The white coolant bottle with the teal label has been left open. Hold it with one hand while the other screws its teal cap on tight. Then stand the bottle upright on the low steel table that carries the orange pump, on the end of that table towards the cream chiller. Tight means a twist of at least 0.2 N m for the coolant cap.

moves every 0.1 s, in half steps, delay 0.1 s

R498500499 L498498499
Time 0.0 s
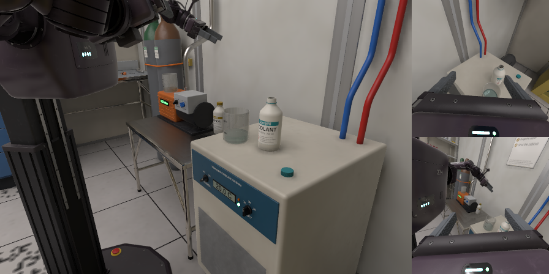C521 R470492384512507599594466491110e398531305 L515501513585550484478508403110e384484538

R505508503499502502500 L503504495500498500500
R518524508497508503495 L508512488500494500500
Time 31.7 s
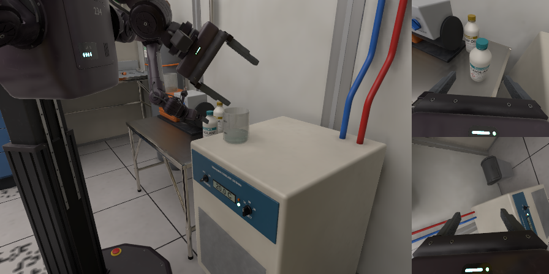C521 R520523380579560510441580489090e437447311 L488596552547553570583499445110e440493548

done
